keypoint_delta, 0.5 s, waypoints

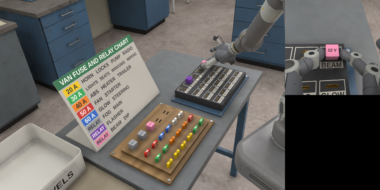R 267 756 1300, -57 65 51, 64 -4 77, 29, tips 0 -27 175, 30 96 175, 0 25 177, -30 96 175. Camera 799, -5 58 81, 100 9 0

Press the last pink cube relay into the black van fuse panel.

R499477500497500497503499504t500498500i500524486m500502500r500523486
